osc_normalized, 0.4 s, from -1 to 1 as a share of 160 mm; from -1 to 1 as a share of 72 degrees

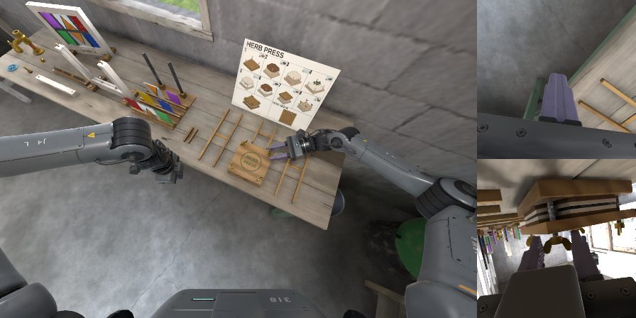R 497 -147 80, -8 91 -42, -100 -9 0, 37. L 380 229 132, 0 0 -100, 100 0 0, 0. Base. Head 0 69. Camera 216 0 730, 37 0 -93, 0 -100 0

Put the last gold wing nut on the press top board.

[0.000, 0.000, 0.000, 0.000, -0.002, -0.005, -0.12, 0.000, 0.000, 0.000, 0.000, 0.000, 0.000, 1.00, 0.000, 0.000, 0.000, 0.000, 0.000]
